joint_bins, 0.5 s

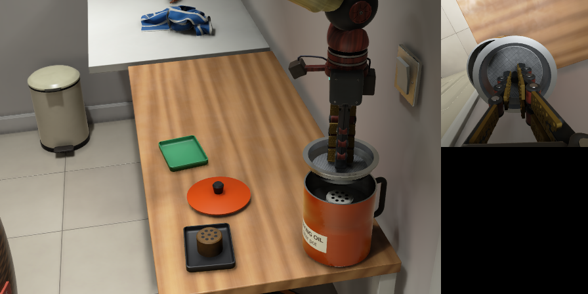R joints -20 47 16 56 0 60 20, 753 265 182, 0 0 -100, 0 100 0, 10. Torso joints 262. Camera 706 -733 816, -14 84 -53, 99 14 -4

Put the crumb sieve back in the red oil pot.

135 127 133 133 128 120 121 0 128
